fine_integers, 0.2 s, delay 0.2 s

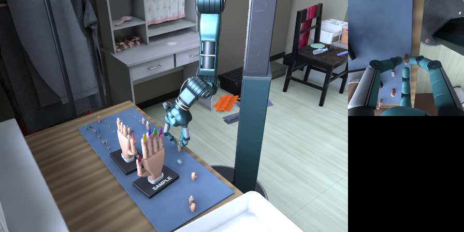R 161 316 55, 0 0 -100, -97 -26 0, 20, tips 0 -19 153, 15 9 152, -16 9 152. Base. Camera -41 1267 783, 19 -82 -53, -98 -20 -4
16052,31650,5512,24948,-19088,-28,1972,0,-1855,15280,1538,888,15226,-1573,908,15218,0,0,0

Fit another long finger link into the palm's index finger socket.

16064,31676,5113,24956,-19100,-27,1287,0,-1255,15180,1138,688,15226,-1173,708,15218,-9,0,-3
